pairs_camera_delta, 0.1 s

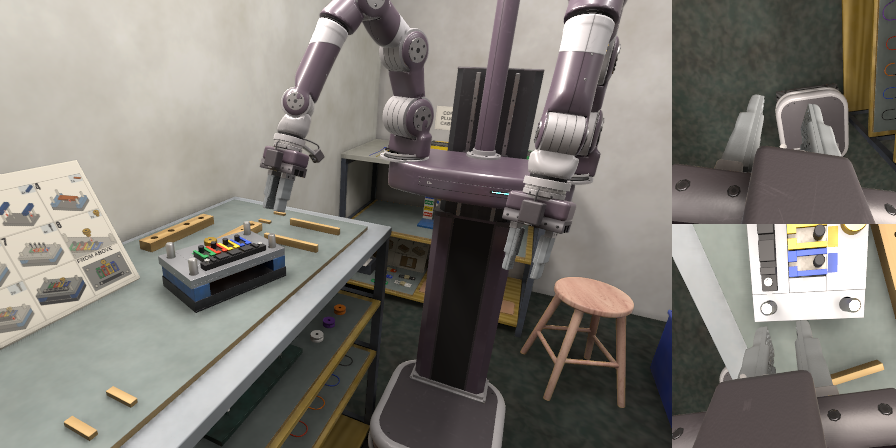R -135 -42 904, -24 97 7, -80 -24 56, 23. L 319 73 700, -18 96 20, -72 -27 64, 36. Base. Camera 462, 3 -93 -36

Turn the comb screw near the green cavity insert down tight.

R: position x=+25 y=-33 z=+34 rotation rx=+2.1 ry=-7.4 rz=-4.3 grip=+40 | L: position x=+0 y=+0 z=+0
